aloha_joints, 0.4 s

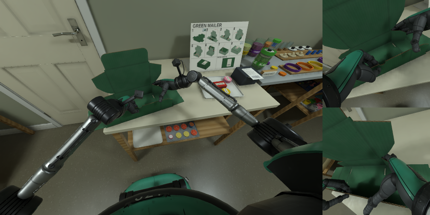R joints 41 39 -38 93 81 -55 41, 537 -63 64, -28 79 -55, 95 14 -29, 96, tips 15 -36 107, 21 129 108, 4 131 108, -13 131 104, -31 125 83. L joints 28 30 -42 127 14 -84 70, 449 35 54, 4 -35 -94, -99 -16 2, 0, tips 21 -47 120, 22 -59 125, 4 -58 125, -13 -56 122, -27 -56 109. Torso joints 233. Base. Head -11 45. Camera 137 -16 476, 59 -14 -79, -19 -98 3
[0.483, 0.519, -0.737, 2.210, 0.237, -1.467, 1.213, 0.00, 0.021, -0.047, 0.120, 0.022, -0.059, 0.125, 0.004, -0.058, 0.125, -0.013, -0.056, 0.122, -0.027, -0.056, 0.109, 0.712, 0.673, -0.659, 1.622, 1.407, -0.966, 0.723, 1.00, 0.015, -0.036, 0.107, 0.021, 0.129, 0.108, 0.004, 0.131, 0.108, -0.013, 0.131, 0.104, -0.031, 0.125, 0.083, 0.233, 0.000, 0.000, 0.000, -0.193, 0.783]

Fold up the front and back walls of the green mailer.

[0.472, 0.516, -0.744, 2.207, 0.228, -1.476, 1.224, 0.00, 0.023, -0.073, 0.104, 0.020, -0.044, 0.119, 0.005, -0.050, 0.122, -0.012, -0.051, 0.120, -0.026, -0.056, 0.109, 0.631, 0.675, -0.654, 1.673, 1.330, -0.820, 0.718, 1.00, 0.015, -0.036, 0.107, 0.021, 0.129, 0.108, 0.005, 0.127, 0.110, -0.013, 0.131, 0.104, -0.030, 0.125, 0.084, 0.233, 0.000, 0.000, 0.000, -0.192, 0.783]
